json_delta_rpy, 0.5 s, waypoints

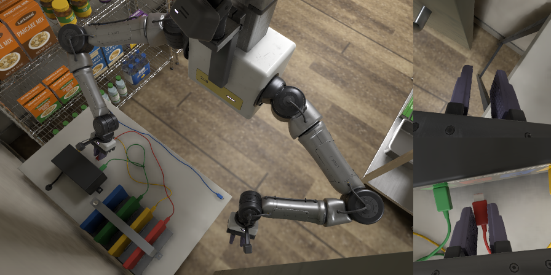R 498 -279 63, 47 1 -88, 2 -100 0, 17. L 427 371 189, 45 21 -87, 43 -91 0, 26. Base. Camera 629 298 1267, -37 -21 -91, -63 78 7

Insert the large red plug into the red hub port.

{"right": {"position": {"x": 14.6, "y": 0.8, "z": 0.1}, "grip": 0.00}, "left": {"position": {"x": 0.1, "y": -0.3, "z": 0.0}, "rotation": {"roll": 0.2, "pitch": 0.1, "yaw": -0.6}}, "base": {"forward": 0.1, "left": 0.0, "turn_left": 0.0}}
